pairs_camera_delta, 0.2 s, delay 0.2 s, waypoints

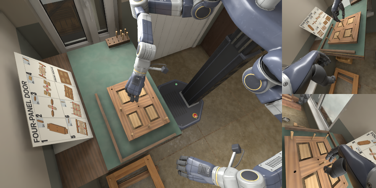R -21 9 769, -6 43 90, -38 83 -42, 21, tips 15 29 124, 24 65 126, 6 65 125, -10 41 65, -22 39 59. L 201 295 637, -8 39 92, 94 34 -6, 45, tips 14 -17 125, 21 -78 126, 4 -77 126, -13 -78 122, -28 -80 109. Base. Camera 825, 8 -39 -92

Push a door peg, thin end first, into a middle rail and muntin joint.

R: position x=-28 y=-82 z=+11 rotation rx=+0.0 ry=+0.2 rz=+0.2 grip=+1 thumb thumb_x=+0 thumb_y=+0 thumb_z=+0 ring ring_x=+0 ring_y=+0 ring_z=+0 little little_x=+1 little_y=+0 little_z=-1 | L: position x=+0 y=-1 z=+0 rotation rx=+0.0 ry=-0.3 rz=+0.0 grip=-1 thumb thumb_x=+0 thumb_y=+0 thumb_z=+0 index index_x=+0 index_y=+0 index_z=+0 middle middle_x=+0 middle_y=+0 middle_z=+0 ring ring_x=+0 ring_y=-1 ring_z=+0 little little_x=+0 little_y=+0 little_z=+0 | base forward=+1 left=+0 turn_left=+0.0
